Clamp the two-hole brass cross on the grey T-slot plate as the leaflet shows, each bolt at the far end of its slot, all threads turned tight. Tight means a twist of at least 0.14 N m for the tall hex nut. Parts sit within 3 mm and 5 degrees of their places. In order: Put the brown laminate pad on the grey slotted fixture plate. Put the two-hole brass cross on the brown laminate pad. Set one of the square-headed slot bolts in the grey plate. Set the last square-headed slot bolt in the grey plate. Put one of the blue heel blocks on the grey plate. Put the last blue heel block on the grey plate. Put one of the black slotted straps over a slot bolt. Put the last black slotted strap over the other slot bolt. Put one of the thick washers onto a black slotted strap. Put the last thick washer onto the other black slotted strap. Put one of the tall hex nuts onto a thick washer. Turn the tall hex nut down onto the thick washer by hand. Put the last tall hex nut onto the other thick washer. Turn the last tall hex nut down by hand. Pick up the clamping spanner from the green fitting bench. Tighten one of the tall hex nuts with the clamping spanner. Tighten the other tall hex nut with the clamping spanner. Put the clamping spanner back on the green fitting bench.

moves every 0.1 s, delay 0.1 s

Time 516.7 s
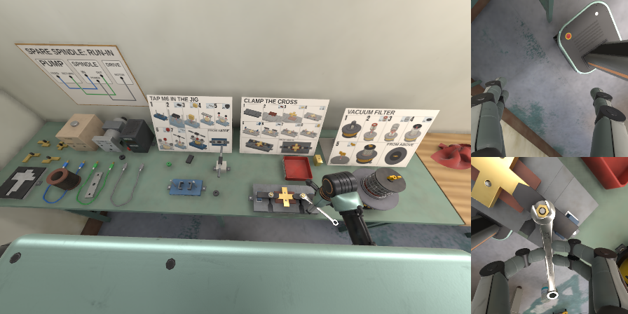C557 R585670298510599500579491561008t500486630i512511631m488511631e589622220 L418694251500600500574500433126t500575645i512426647m488426647e396592188

R494499496500511500500
R494499496500511500500
R494499496500512500500
R500499500500499500500
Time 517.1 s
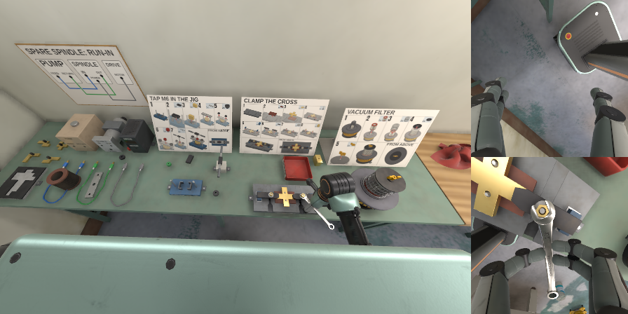C557 R583670296510599499588491547008t500486630i512511631m488511631e586623219 L417694251500600500574500433126t500575645i512426647m488426647e396592188

hold
hold
R499499499
hold
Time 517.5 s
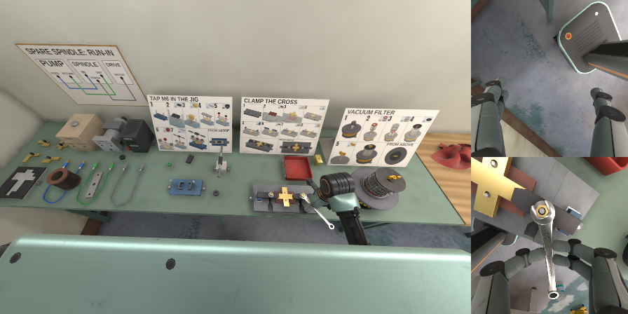C557 R583670296511599499587491548008t500486630i512511631m488511631e587623219 L418694251500600500574500433126t500575645i512426647m488426647e396592189

hold
R498499499500501500500
hold
R498499499500501501500
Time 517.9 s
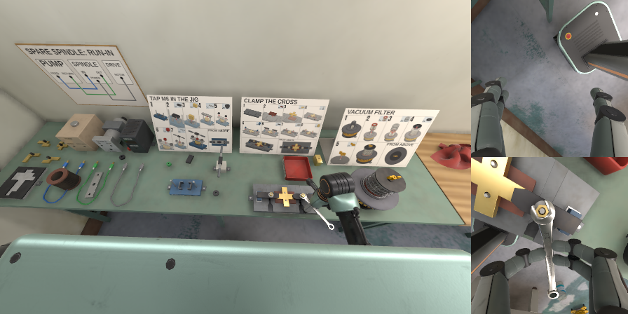C557 R583670296511599499588491547008t500486630i512511631m488511631e586623219 L417694251500600500574500433126t500575645i512426647m488426647e396592188

R498499499500502501500
hold
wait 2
R498499499
hold
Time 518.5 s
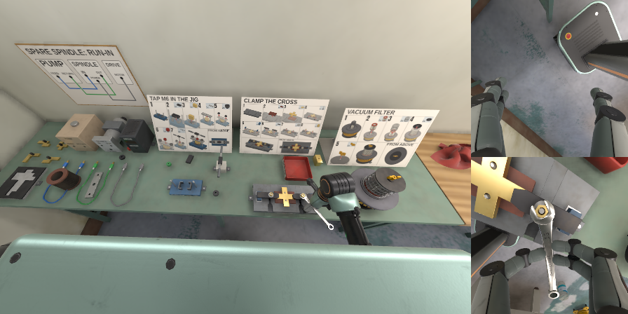C557 R583670296510600499589492545008t500486630i512511631m488511631e587623219 L417694251500600500574500433126t500575645i512426647m488426647e396592188

R497499499500501500500
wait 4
R498499499500501500500
hold
R497498499
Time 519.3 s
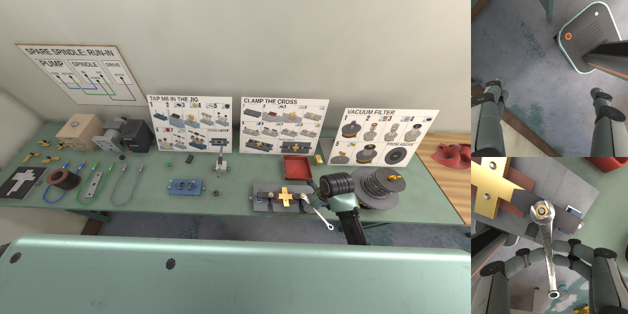C557 R582670296510599498589492545008t500486630i512511631m488511631e586623219 L417694251500600500574500433126t500575645i512426647m488426647e396592189

hold
hold
hold
hold
R499499500500498500500
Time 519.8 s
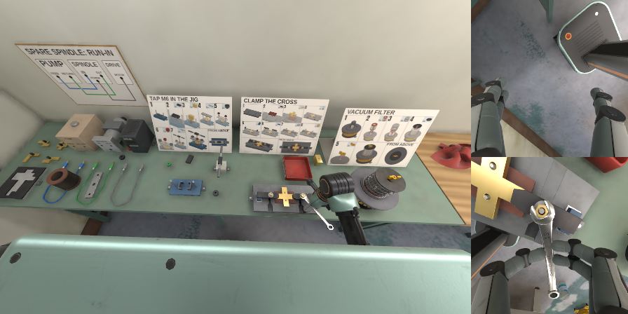C557 R582670296510599498589492544008t500486630i512511631m488511631e586623219 L417694251500600500574500433126t500575645i512426647m488426647e396592188

R500499501500495500500
R501499501500494500500
R501499501500495500500
R500499501500497500500
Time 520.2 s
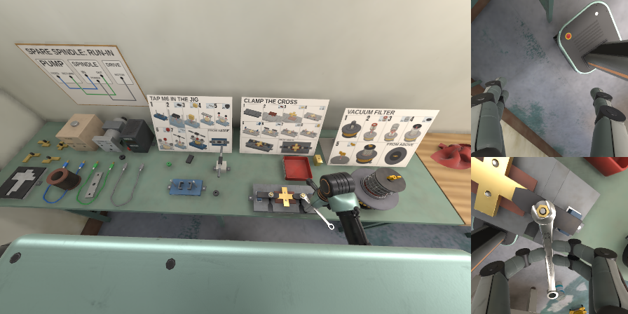C557 R583670297510599499586492549008t500486630i512511631m488511631e587623219 L418694251500600500574500433126t500575645i512426647m488426647e396592189

hold
hold
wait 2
R500499500500498500500
R501499501500496500500
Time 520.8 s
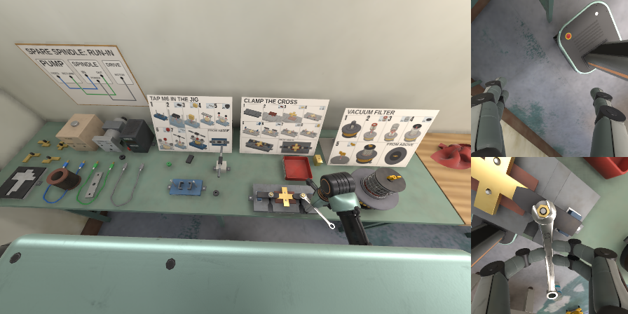C557 R583670297510599499585492551008t500486630i512511631m488511631e587623220 L418694251500600500574500433126t500575645i512426647m488426647e396592189

R502499500500496500500
R503499498
R504499496
R505499496
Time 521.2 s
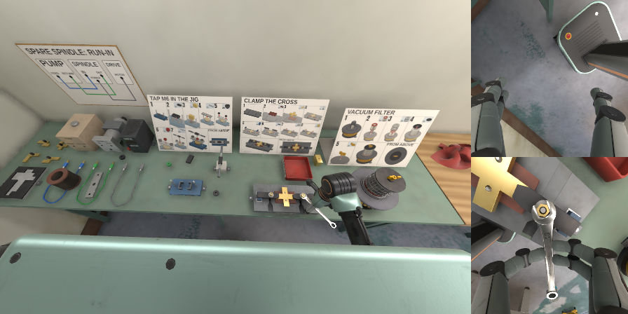C557 R584670297510599500583492555008t500486630i512511631m488511631e589622219 L418694251500600500574500433126t500575645i512426647m488426647e396592188

R504499496
R504499496
R504500496
R504500496
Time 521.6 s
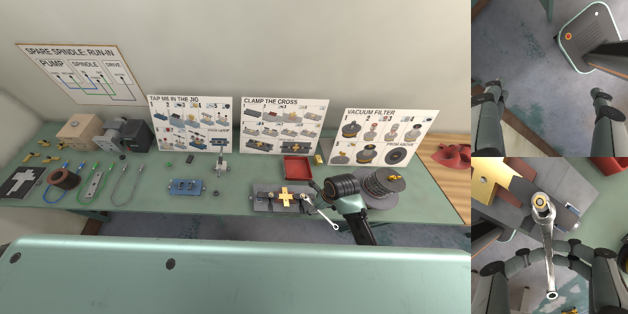C557 R586670295510599500583492555008t500486630i512511631m488511631e593620218 L418694251500600500574500433126t500575645i512426647m488426647e396592189

R503499497
hold
hold
hold
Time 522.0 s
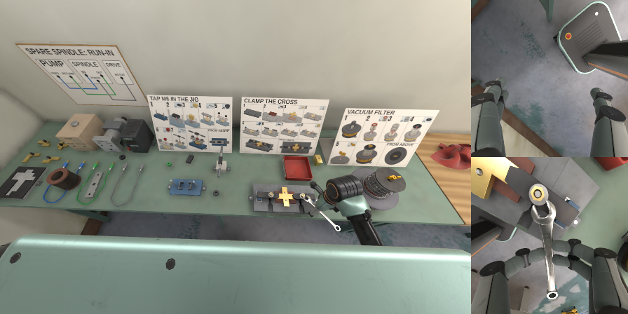C557 R587670294510599500583492555008t500486630i512511631m488511631e596618217 L418694251500600500574500433126t500575645i512426647m488426647e396592189

hold
hold
R501500500
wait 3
R502494499
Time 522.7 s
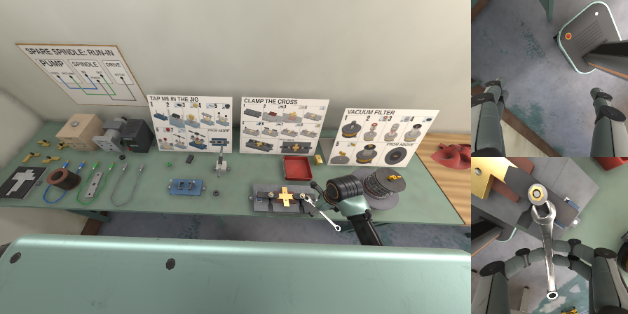C557 R587670294510599500583492555008t500486630i512511631m488511631e596618217 L418694251500600500574500433126t500575645i512426647m488426647e396592189

R505488498
R510486502500498502500
R517486508500496503500
R526487517500495504500
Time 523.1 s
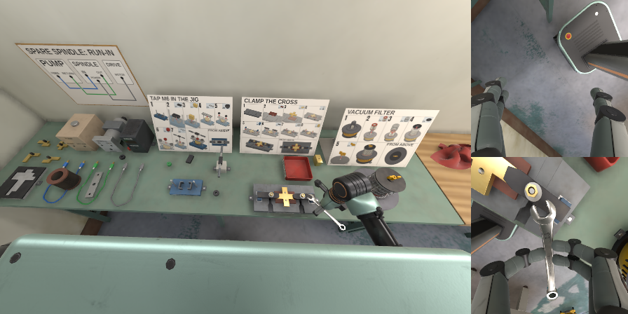C557 R591665295509600500582493557008t500486630i512511631m488511631e604614218 L418694251500600500574500433126t500575645i512426647m488426647e396592189

R532489523500493505500
R531491523500493505500
R527492519500494504500
R518494513500495503500
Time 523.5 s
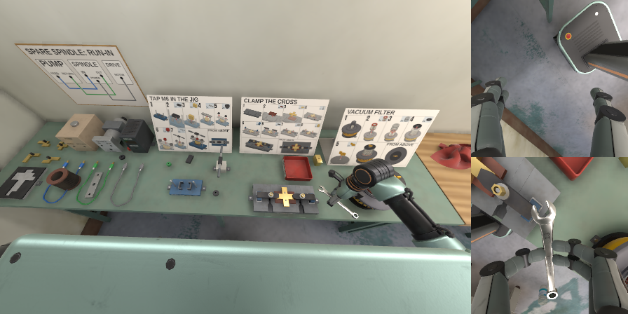C557 R603661304502600500576498565008t500486630i512511631m488511631e621599226 L417694251500600500574500433126t500575645i512426647m488426647e396592188

R512495508500497502500
R505497503501499501500
hold
hold
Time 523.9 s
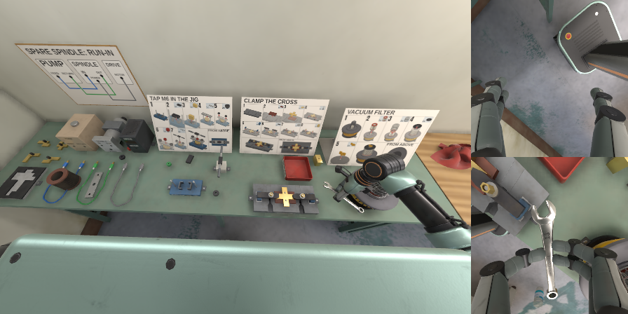C557 R608660307499600501574500568008t500486630i512511631m488511631e625595229 L418694251500600500574500433126t500575645i512426647m488426647e396592189

hold
R500499500
hold
B499503500
B498512500
B496524500
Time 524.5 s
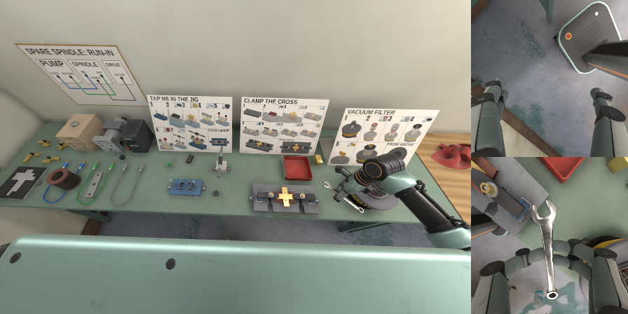C557 R608660307499600501574500568008t500486630i512511631m488511631e625594229 L417694251500600500574500433126t500575645i512426647m488426647e395592188

B494537500
B492548499
B491556499
B490559500
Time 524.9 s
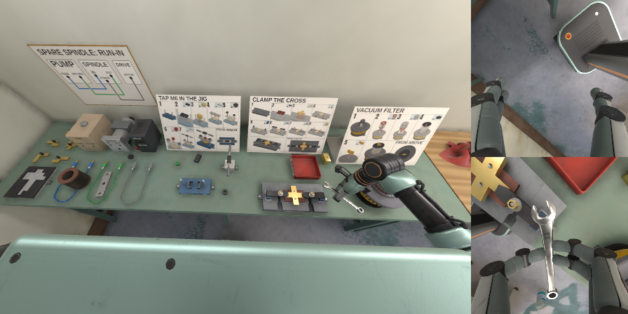C557 R607660307499600501574500568008t500486630i512511631m488511631e623595229 L416693251500600500574500433126t500575645i512426647m488426647e393591189

B490560500
B490559499
B490555499
B491548500
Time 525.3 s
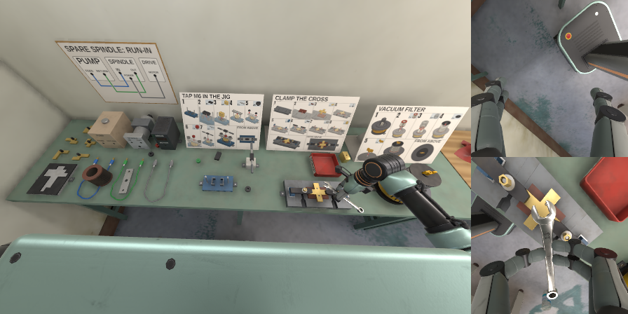C557 R608660307499600501574500568008t500486630i512511631m488511631e626594229 L418694251500600500574500433126t500575645i512426647m488426647e396592189

B493540500
B496528499
B498516500
hold
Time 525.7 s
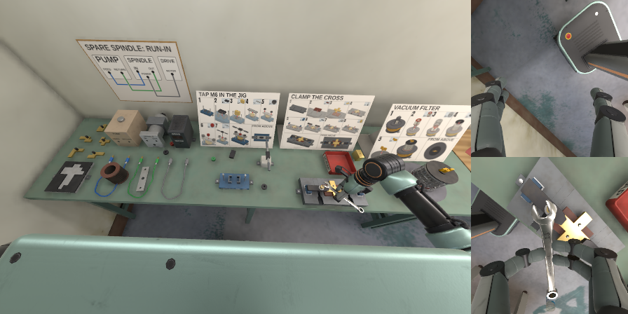C557 R609659307500600501574499568008t500486630i512511631m488511631e628594230 L419694251501600500574500433126t500575645i512426647m488426647e398592189

hold
hold
hold
hold
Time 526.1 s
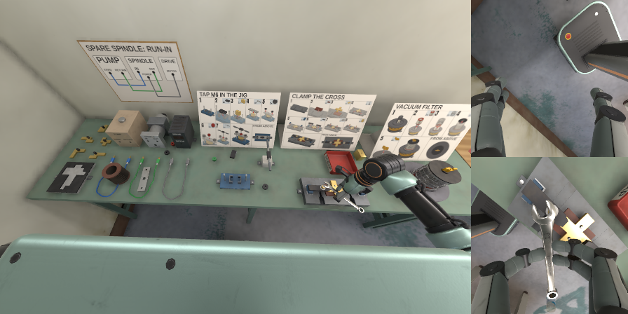C557 R608660307499600501574500568008t500486630i512511631m488511631e624594229 L417694251500600500574500433126t500575645i512426647m488426647e395592188

hold
hold
hold
hold
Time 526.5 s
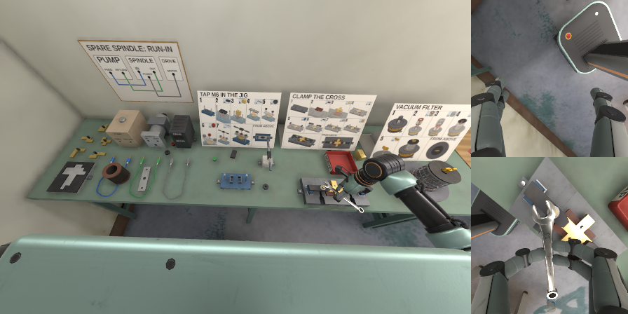C557 R608660307499600501574500568008t500486630i512511631m488511631e626594229 L418694251500600500574500433126t500575645i512426647m488426647e397592189

R504502500501500497500
R507505500501500494500
R510508499502499491500
R512510499503499490500
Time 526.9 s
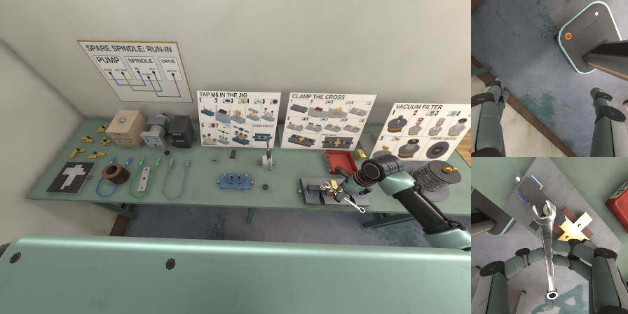C557 R610661307504600502574496568008t500486630i512511631m488511631e624596229 L417694251500600500574500433126t500575645i512426647m488426647e396592189

R509509499502500493500
R505508499501500495500
R502507500
R500507500
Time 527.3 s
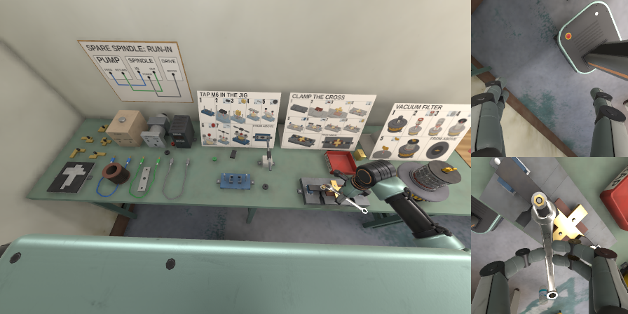C557 R614665307515599505572486568008t500486630i512511631m488511631e620600227 L418694251500600500574500433126t500575645i512426647m488426647e396592189

hold
hold
hold
hold
hold
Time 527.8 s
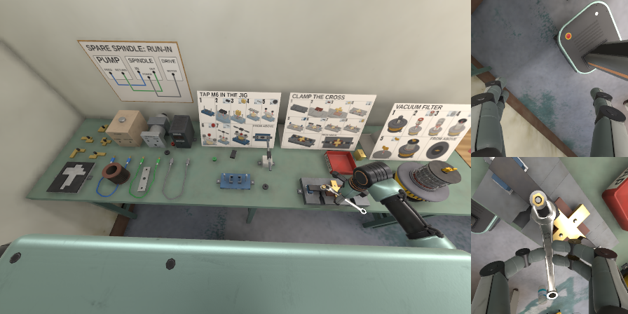C557 R614667307515599505572486568008t500486630i512511631m488511631e619602226 L418694251500600500574500433126t500575645i512426647m488426647e396592189

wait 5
R501499501500497500500
R502499503500493500500
R504499505500489500500
R505499506500486500500
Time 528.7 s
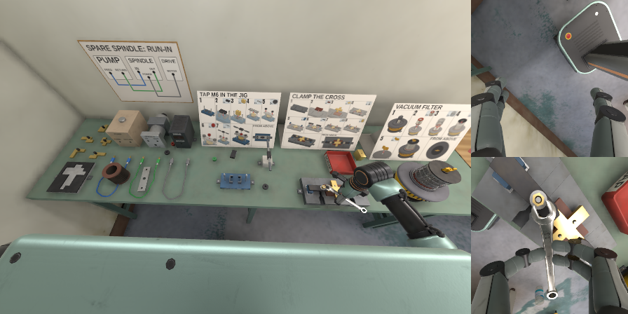C557 R615667308515599505568486572008t500486630i512511631m488511631e619602227 L418694251500600500574500433126t500575645i512426647m488426647e396592189

R505499507500485500500
R505498507500485500500
R504498505500489500500
R502499503500494500500
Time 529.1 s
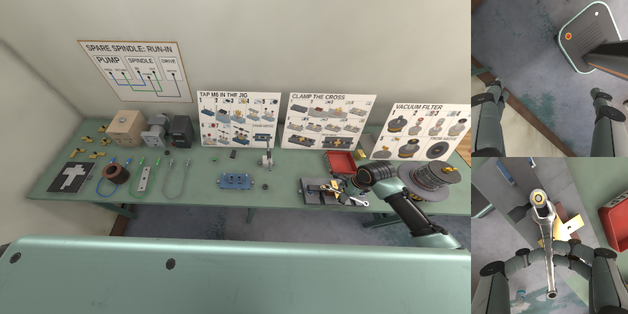C557 R617667311513599508551486585008t500486630i512511631m488511631e620601228 L418694251500600500574500433126t500575645i512426647m488426647e396592189

R500499501500497500500
hold
hold
R500499500
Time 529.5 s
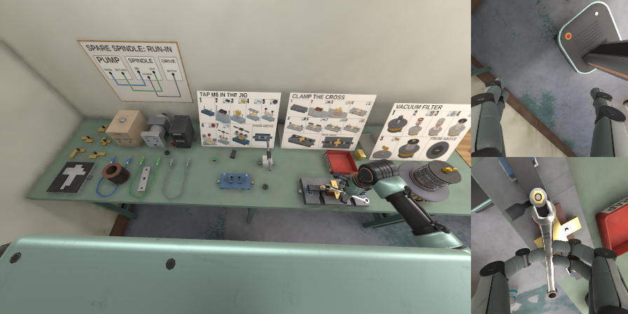C557 R618667312513599509546486588008t500486630i512511631m488511631e621600228 L418694251500600500574500433126t500575645i512426647m488426647e396592189

Rm500491495
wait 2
R500500499
R500500499501501500500
R501501499
R500503500
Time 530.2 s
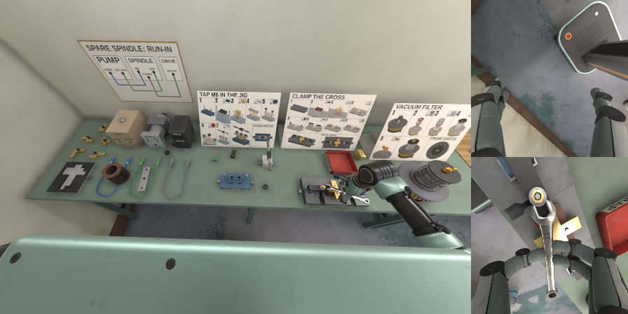C557 R618667312513599510546485587008t500486630i512511631m488511631e621600228 L418694251500600500574500433126t500575645i512426647m488426647e396592189

R500504500
R499504500
R498503500
R497501500
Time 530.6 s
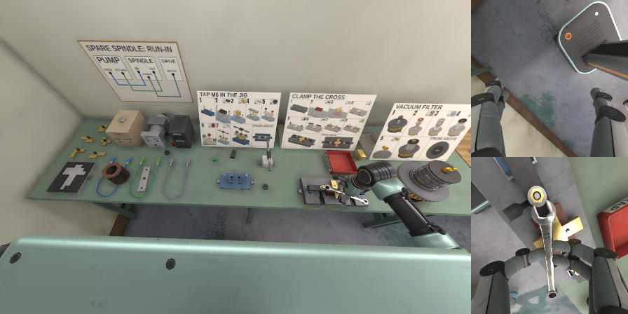C557 R618670312513599510547485587008t500486630i512511631m488511631e619602228 L418694251500600500574500433126t500575645i512426647m488426647e396592189

R498499500500499500500
R499499501500498500500
R500499503500496500500
R500499504500493500500
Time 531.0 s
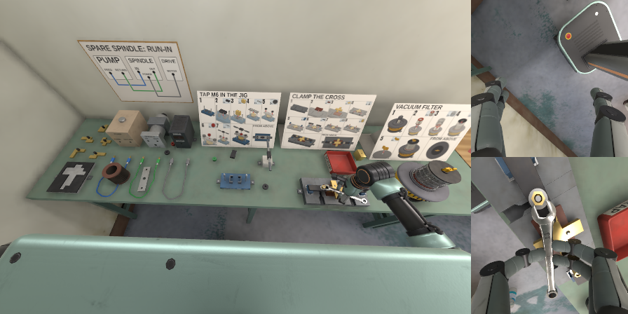C557 R618670312512599510545485588008t500486630i512511631m488511631e619603228 L418694251500600500574500433126t500575645i512426647m488426647e396592189

R500499505500492500500
R500499505500492500500
R499499504501493500500
R498499504501493500500
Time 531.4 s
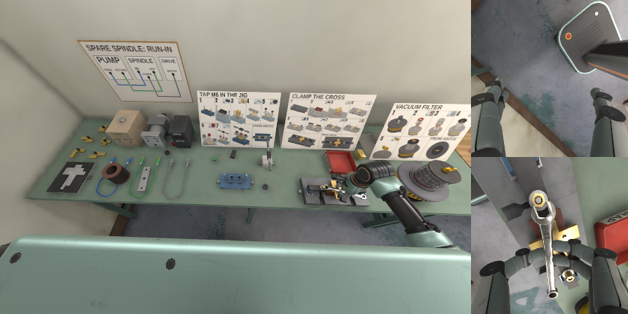C557 R618670314511599511534486593008t500486630i512511631m488511631e618603229 L418694251500600500574500433126t500575645i512426647m488426647e396592189

R497499503500494500500
R496499501
R496499500500499500500
R496499500
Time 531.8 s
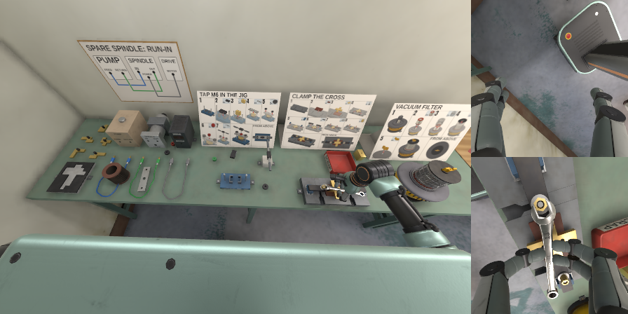C557 R616670315510599512527485595008t500486630i512511631m488511631e617604229 L417694251500600500574500433126t500575645i512426647m488426647e396592189

R496499499
R500499500
R500499500
hold
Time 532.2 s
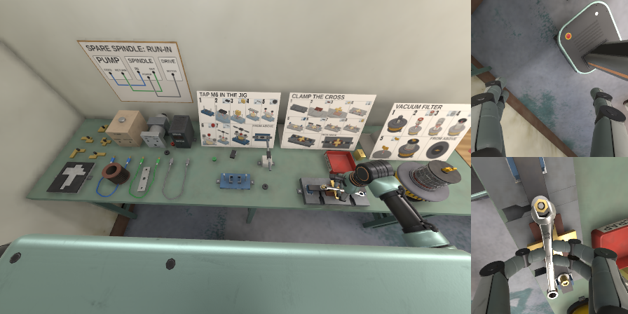C557 R616670315510599513527485595008t500486630i512511631m488511631e617604229 L417694251500600500574500433126t500575645i512426647m488426647e396592189

hold
hold
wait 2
R498499500
R497499500
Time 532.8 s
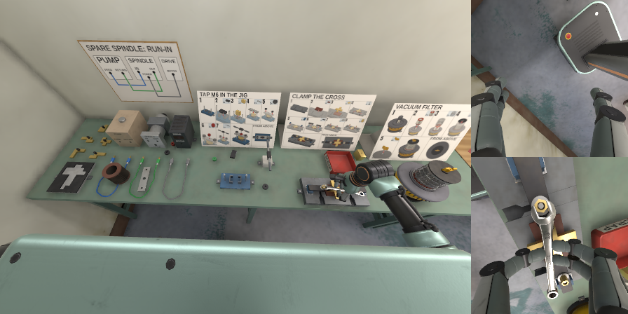C557 R616670315510599513527485595008t500486630i512511631m488511631e617604229 L417694251500600500574500433126t500575645i512426647m488426647e396592189

R496499500
R496499499
hold
R499499500499501500500
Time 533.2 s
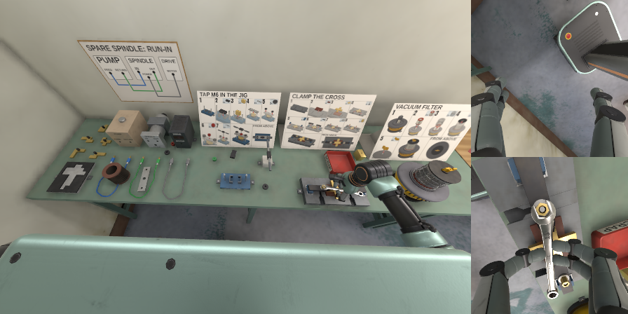C557 R615670315510599513527485595008t500486630i512511631m488511631e617605229 L418694251500600500574500433126t500575645i512426647m488426647e396592189

hold
R500499500500500500500
hold
hold
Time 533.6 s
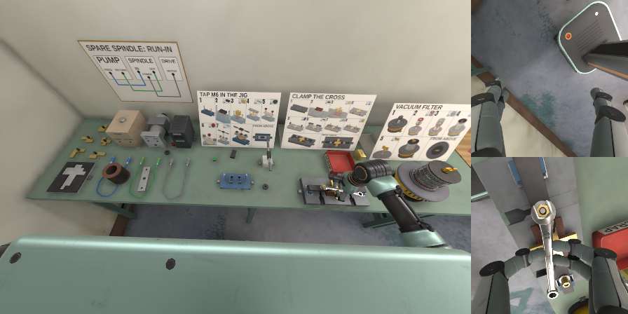C557 R615670315510599512528486595008t500486630i512511631m488511631e616606230 L418694251500600500574500433126t500575645i512426647m488426647e396592189

R499499498500503500500
R499499496500508500500
R498499493500514500500
R496499491500519500500
